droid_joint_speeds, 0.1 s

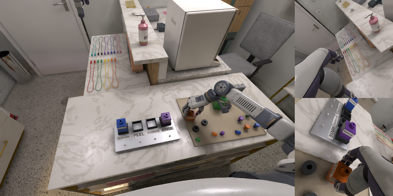R joints 17 57 -28 87 94 -68 -72, 467 -345 53, 0 0 -100, 25 97 0, 44, tips 15 16 124, 24 75 126, 7 75 126, -9 40 66, -21 39 59. L joints 106 20 -65 78 66 -102 51, 620 80 560, 0 0 -100, -100 0 0, 96, tips 15 12 123, 21 -106 124, 4 -106 125, -13 -107 122, -28 -104 102. Torso joints 802. Base. Camera 124 -16 688, 62 -13 -77, -20 -98 0

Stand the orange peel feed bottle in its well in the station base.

[0.00, 0.00, 0.00, 0.00, 0.00, 0.00, 0.00, 0.70, 0.000, 0.018, -0.004, 0.000, 0.000, 0.000, 0.000, 0.000, 0.000, 0.000, 0.000, 0.000, 0.000, 0.000, 0.000, 0.00, 0.00, 0.00, 0.00, 0.00, 0.00, 0.00, 0.00, 0.000, 0.000, 0.000, 0.000, 0.000, 0.000, 0.000, 0.000, 0.000, 0.000, 0.000, 0.000, 0.000, 0.000, 0.000, 0.000, 0.000, 0.000, 0.00]
